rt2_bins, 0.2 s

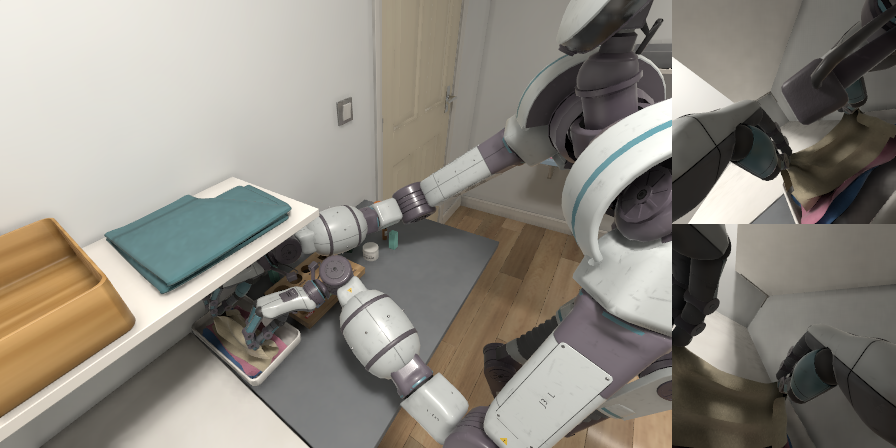R 887 148 95, 44 44 -78, 55 56 62, 0, tips 21 54 151, 29 67 153, 6 67 153. L 729 213 98, 42 43 -80, -56 -56 -60, 0, tips 21 -54 150, 30 -67 153, 5 -68 153. Base. Camera 356 604 755, 27 -78 -57, -96 -27 -9

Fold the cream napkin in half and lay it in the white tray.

0 131 133 126 130 124 128 255 128 128 128 128 128 128 128 128 128 130 133 126 131 126 128 254 128 128 128 128 128 128 128 128 128 128 128 128
